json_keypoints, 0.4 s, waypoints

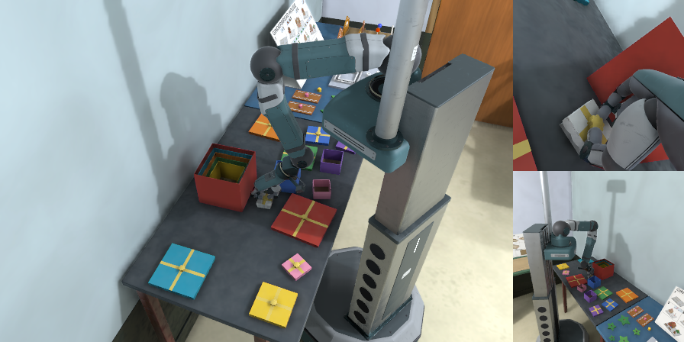R 299 274 19, 11 -1 -99, 59 81 6, 6, tips 18 32 105, 18 61 107, 7 45 63. Base. Camera -521 913 1213, 56 -42 -71, -63 -78 -4
{"arm": {"points": [285.2, 274.8, 138.5, 291.3, 263.5, 18.5, 306.5, 284.5, 20.1], "thumb": [17.8, 32.2, 105.4], "index": [17.9, 61.4, 107.4], "middle": [6.5, 44.9, 62.8]}, "base": [0.0, 0.0, 0.000]}

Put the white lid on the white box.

{"arm": {"points": [285.2, 274.6, 138.5, 289.4, 260.9, 18.2, 308.5, 287.2, 20.3], "thumb": [17.0, 27.0, 105.4], "index": [17.9, 65.5, 107.5], "middle": [6.6, 44.9, 62.8]}, "base": [0.0, 0.0, -0.001]}
